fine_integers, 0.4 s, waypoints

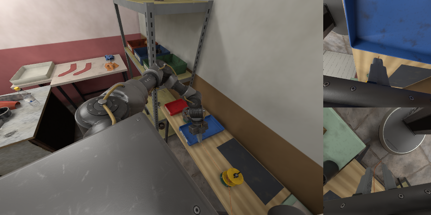R 271 -154 919, 0 -1 -100, -82 57 0, 24. L 477 195 880, -7 -49 -87, 99 -17 2, 0. Base. Camera 94 67 1532, 38 57 -73, 83 -55 0
27057,-15407,91903,14506,-27847,84,2361,47678,19529,87963,20981,17615,-5397,0,0,0,0

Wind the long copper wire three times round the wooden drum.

27173,-15666,91374,13545,-28407,-1,2436,47693,19543,87963,20977,17636,-5324,34,-7,0,-7
